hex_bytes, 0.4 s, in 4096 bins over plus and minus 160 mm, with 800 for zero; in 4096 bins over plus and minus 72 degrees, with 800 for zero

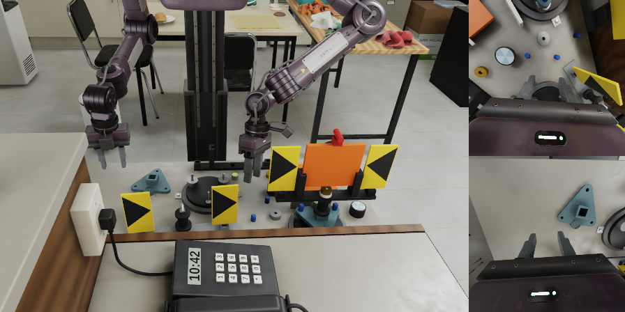R -330 652 860, 0 100 0, 99 0 17, 44. L 69 658 826, -6 96 -29, -49 -28 -82, 48. Base. Camera 764, 2 58 81, 100 -3 0

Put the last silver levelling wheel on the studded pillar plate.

8008008008008008009A4929809888792803493912800800800
